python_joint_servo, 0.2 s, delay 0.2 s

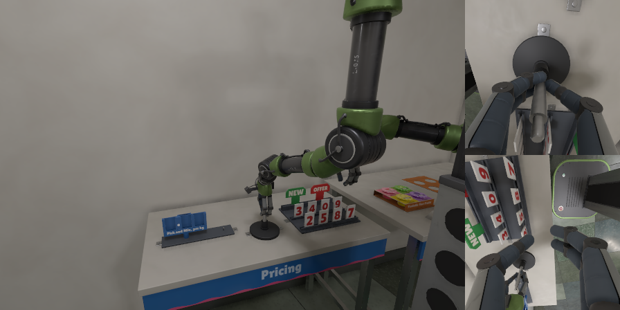R joints -56 -11 110 -31 -74 -127, 326 41 993, 0 0 -100, -100 -9 0, 23, tips 0 -21 145, 12 19 147, -12 19 147. L joints 19 -8 80 17 -34 155, 436 324 832, -1 -1 -100, 100 7 -1, 2, tips 0 11 143, 12 -3 145, -12 -13 147. Torso joints 833. Base. Camera -411 597 1337, 95 -16 -27, -18 -98 -3
right.servo_j([-0.969, -0.195, 1.925, -0.545, -1.283, -2.220])
right.gripper.move(0.023)
right.move_thumb(0.000, -0.021, 0.145)
right.move_index(0.012, 0.019, 0.147)
right.move_middle(-0.012, 0.019, 0.147)
left.servo_j([0.329, -0.132, 1.388, 0.295, -0.602, 2.699])
left.gripper.move(0.002)
left.move_thumb(0.000, 0.011, 0.143)
left.move_index(0.012, -0.003, 0.145)
left.move_middle(-0.012, -0.013, 0.147)
torso.move(0.833)
base.move(0.000, 0.000, 0.000)

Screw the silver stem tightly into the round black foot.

right.servo_j([-0.971, -0.196, 1.926, -0.547, -1.283, -2.218])
right.move_index(0.012, 0.020, 0.147)
right.move_middle(-0.012, 0.020, 0.147)
left.servo_j([0.411, -0.096, 1.354, 0.650, -0.829, 2.040])
left.gripper.move(0.000)
left.move_thumb(0.000, -0.017, 0.125)
left.move_index(0.012, 0.018, 0.133)
left.move_middle(-0.012, 0.018, 0.130)
